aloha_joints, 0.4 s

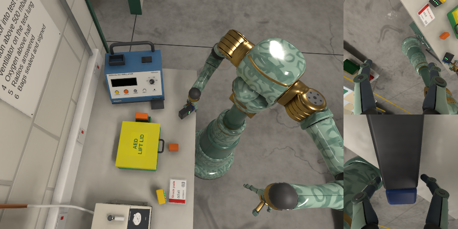R joints -33 25 -11 99 -164 61 -73, 112 -229 42, 0 0 -100, -4 -100 0, 62, tips 0 -37 97, 0 36 97. L joints 99 68 -83 107 -82 104 -50, 349 273 494, 0 0 -100, 0 -100 0, 83, tips 0 50 96, 0 -49 97. Torso joints 713. Camera 575 101 1245, -26 -29 -92, -75 66 1
[1.732, 1.184, -1.443, 1.868, -1.430, 1.816, -0.865, 1.00, 0.000, 0.050, 0.096, 0.000, -0.049, 0.097, -0.569, 0.432, -0.189, 1.719, -2.861, 1.072, -1.266, 0.74, 0.000, -0.037, 0.097, 0.000, 0.036, 0.097, 0.713]

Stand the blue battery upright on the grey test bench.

[1.732, 1.184, -1.443, 1.868, -1.430, 1.816, -0.865, 1.00, 0.000, 0.050, 0.096, 0.000, -0.049, 0.097, -0.569, 0.432, -0.189, 1.720, -2.862, 1.072, -1.265, 0.52, 0.000, -0.030, 0.097, 0.000, 0.024, 0.097, 0.713]
